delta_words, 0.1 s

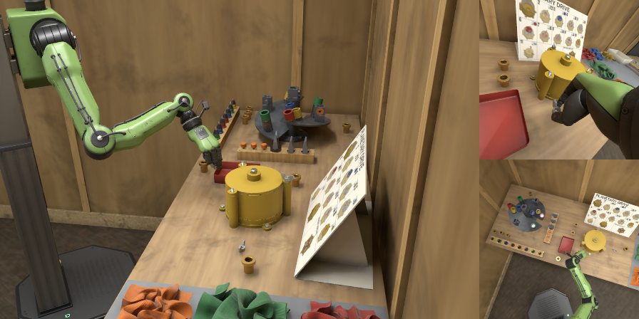R -94 676 1362, 17 98 11, 55 0 -83, 5, tips 15 32 125, 15 60 126, 7 44 66, -10 42 60. Base. Camera 782, -1 44 90, 100 2 0

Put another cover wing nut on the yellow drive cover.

R right 27 up 30 near 19 cw 7 close 5t501506499i501494498m500500500r500500500 B500500500
